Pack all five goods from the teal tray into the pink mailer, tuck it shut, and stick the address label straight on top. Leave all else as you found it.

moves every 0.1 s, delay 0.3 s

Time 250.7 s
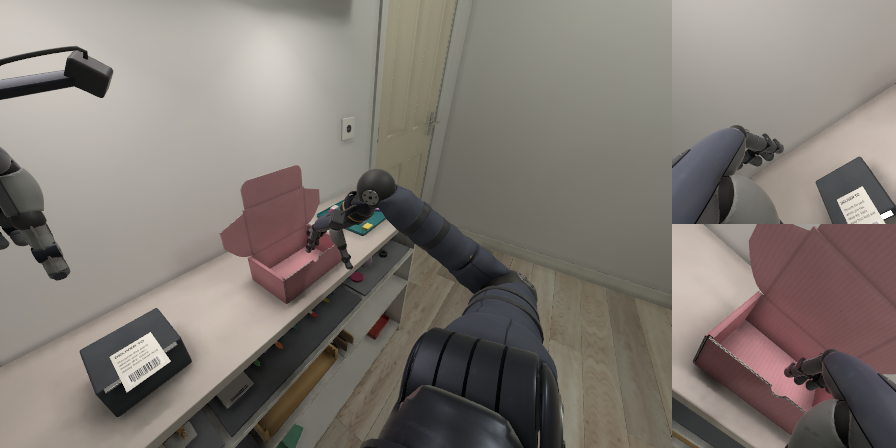C530 R496595373500600500419500559096t515488623i521606624m504606625r487607622l472604602e579589334 L417543308500600500581500441096t515512623i521394624m504394625r487393622l472396602e404515222 E446530

hold
B500500498
B500500494
B500500487
B500500480
B500500474
R501500500 B500500468
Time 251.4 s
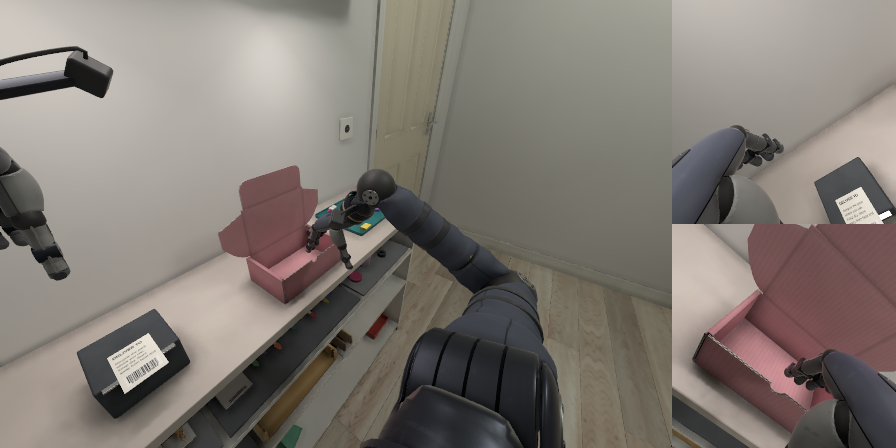C530 R496595373500600500419500559096t515488623i521606624m504606625r487607622l472604602e578589335 L417543308500600500581500441096t515512623i521394624m504394625r487393622l472396602e404515222 E446530

R501500500 B500500462
L501500500 B500500457
R501500500 B500500451
B500500446
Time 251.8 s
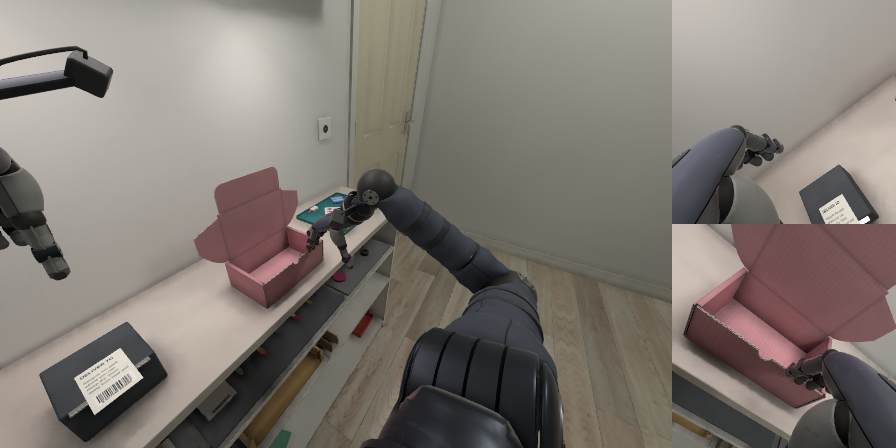C530 R496595373500600500419500559096t515488623i521606624m504606625r487607622l472604602e577589335 L417543308500600500581500441096t515512623i521394624m504394625r487393622l472396602e404515221 E446530

B500500441
L501499501 B500500437
B500500432
R501500500 B500500428
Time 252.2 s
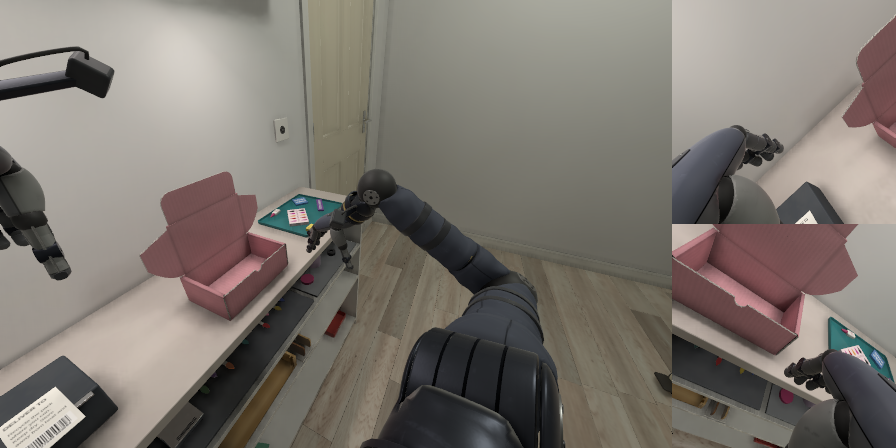C530 R496595373500600500419500559096t515488623i521606624m504606625r487607622l472604602e576589336 L418543308500600500581500441096t515512623i521394624m504394625r487393622l472396602e404515220 E446530

B500500425
B500500422
B500500420
B500500417
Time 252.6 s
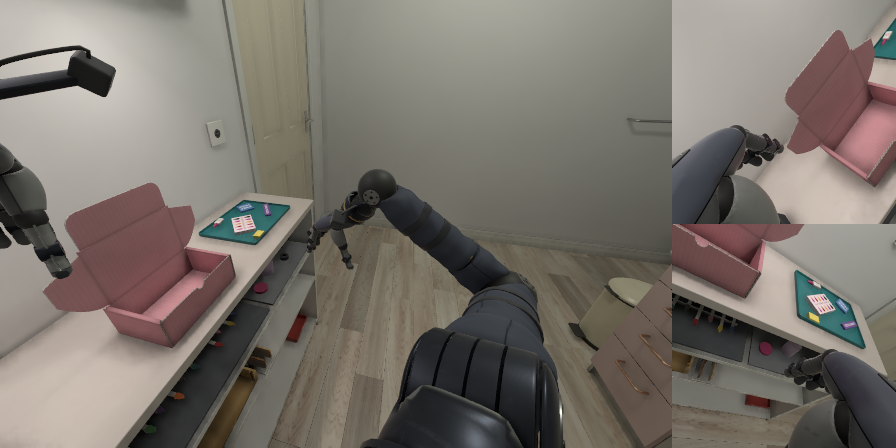C530 R496595373500600500419500559096t515488623i521606624m504606625r487607622l472604602e575589336 L418543308500600500581500441096t515512623i521394624m504394625r487393622l472396602e404515220 E446530

B500500415
B500500414
B500500414
R501499499 B500500414
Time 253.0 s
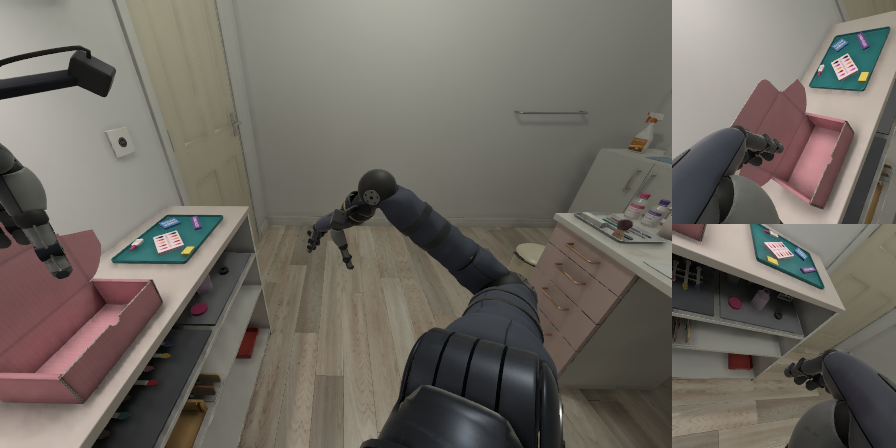C530 R496595373500600500419500559096t515488623i521606624m504606625r487607622l472604602e575589336 L418543308500600500581500441096t515512623i521394624m504394625r487393622l472396602e404515219 E446530

B500500413
B500500414
B500500415
B500500418
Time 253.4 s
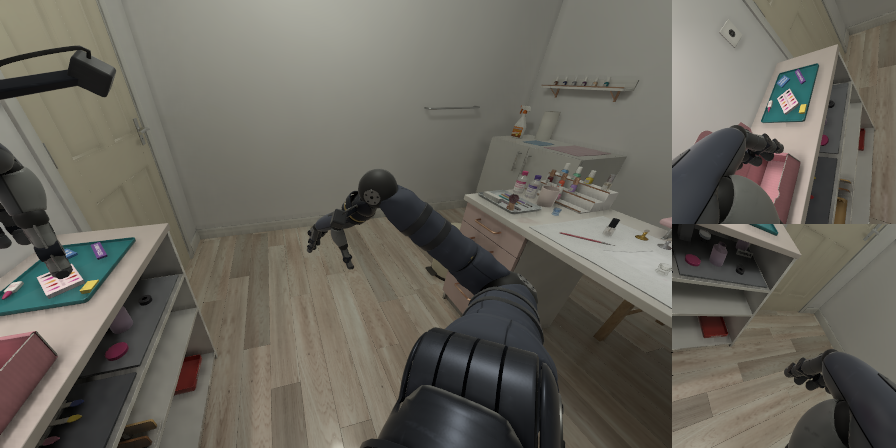C530 R496595373500600500419500559096t515488623i521606624m504606625r487607622l472604602e575589336 L418543308500600500581500441096t515512623i521394624m504394625r487393622l472396602e404515219 E446530

B500500420
L500500499 B500500422
R499500500 B500500425
B500500429
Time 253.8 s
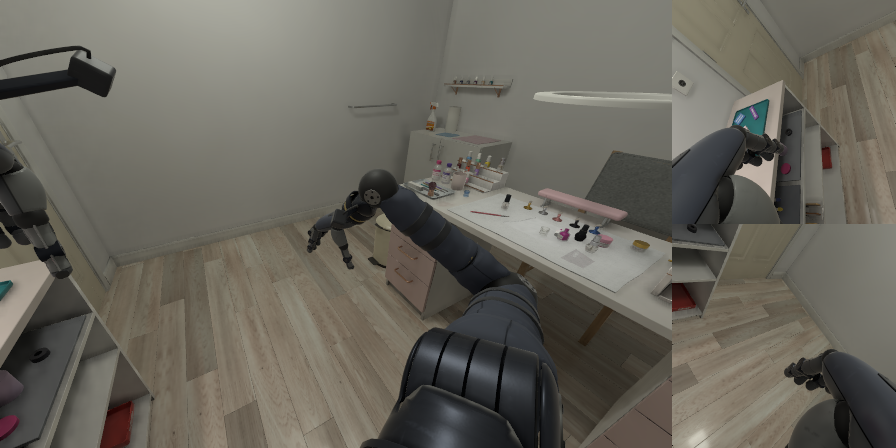C530 R496595373500600500419500559096t515488623i521606624m504606625r487607622l472604602e575590336 L418543308500600500581500441096t515512623i521394624m504394625r487393622l472396602e404515219 E446530

B500500433
B500500437
B500500442
B500500447
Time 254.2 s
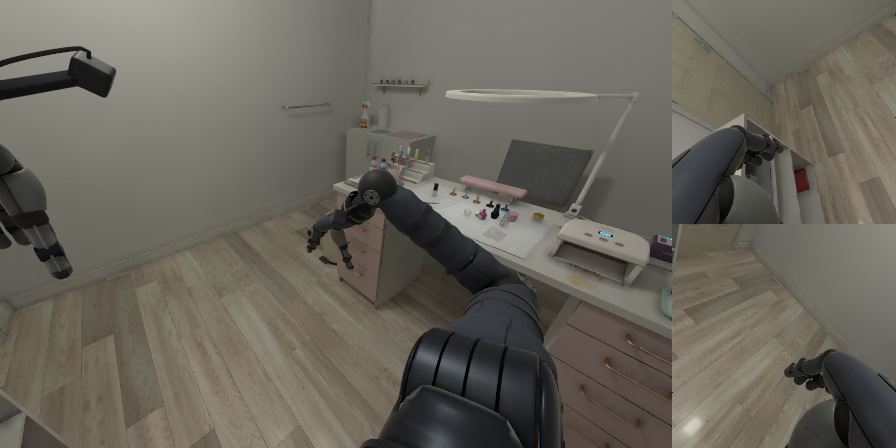C530 R496595373500600500419500559096t515488623i521606624m504606625r487607622l472604602e576589336 L418543308500600500581500441096t515512623i521394624m504394625r487393622l472396602e404515220 E446530

L499500499 B500500452
R499499499 B500500458
B500500464
B500500469
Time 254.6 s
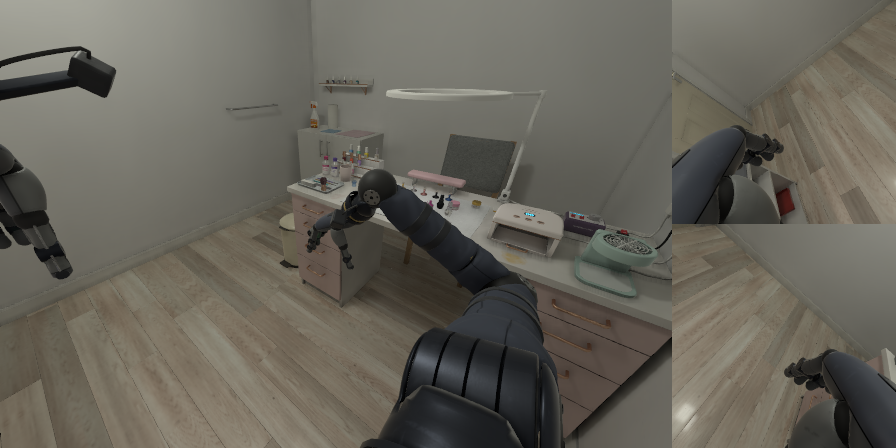C530 R496595373500600500419500559096t515488623i521606624m504606625r487607622l472604602e577589335 L418543308500600500581500441096t515512623i521394624m504394625r487393622l472396602e404515221 E446530

R499500500 B500500475
B500500482
R499500500 L499500499 B500500489
R499500499 B500500495
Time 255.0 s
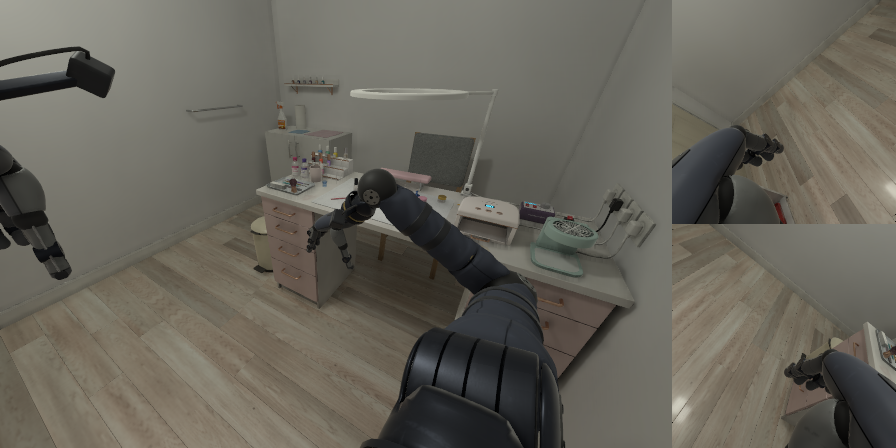C530 R496595373500600500419500559096t515488623i521606624m504606625r487607622l472604602e577589335 L418543308500600500581500441096t515512623i521394624m504394625r487393622l472396602e404515221 E446530

B505500499
B515500500
B527500500
B538500500
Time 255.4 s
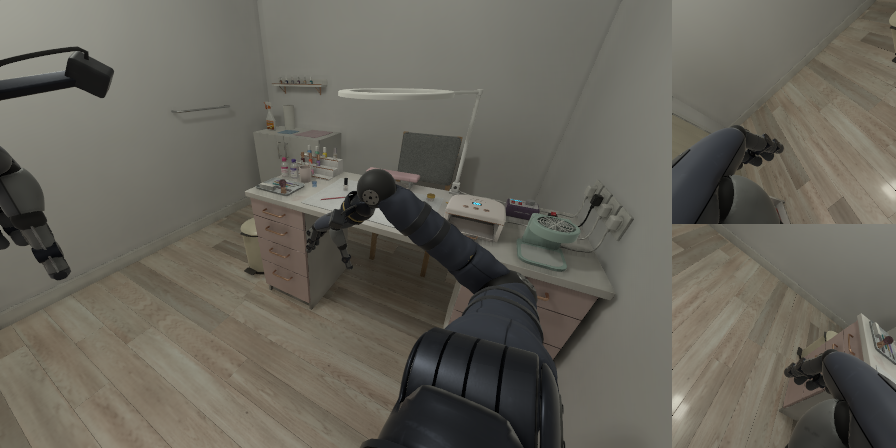C530 R496595373500600500419500559096t515488623i521606624m504606625r487607622l472604602e579589334 L417543308500600500581500441096t515512623i521394624m504394625r487393622l472396602e404516222 E446530

B549500501
B557500501
B562500500
B564500500
